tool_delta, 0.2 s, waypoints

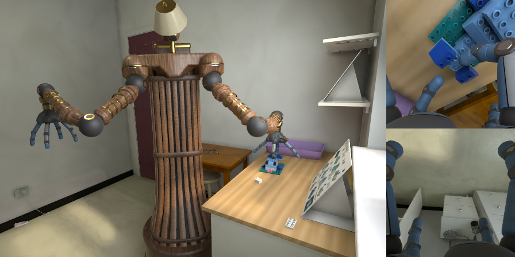R -801 279 1189, 0 100 0, 26 0 -97, 195, tips 0 -110 179, 109 0 179, 0 109 179, -109 0 179. L 560 509 1447, 0 100 0, -51 0 -86, 46, tips 0 34 165, 146 0 157, 0 -32 163, -146 0 158. Base. Camera 566, -1 20 98, 100 4 0

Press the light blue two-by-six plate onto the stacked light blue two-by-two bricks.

R500500500500500500500 L499500510500500500499t500498499i500500500m500500500r499500500 B500500500
